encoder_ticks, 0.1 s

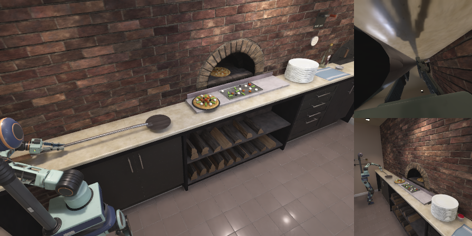R joints -66 69 -58 72 -5 86 -68, 522 113 51, -1 -90 -44, 100 -1 0, 21. Torso joints 408. Base. Camera -777 -316 1030, 75 -29 -60, -40 -92 -5
1294,2837,1384,2872,1993,3026,1274,21,408,0,0,2048

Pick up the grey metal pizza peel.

1290,2832,1358,2804,1986,3099,1246,0,409,0,0,2048
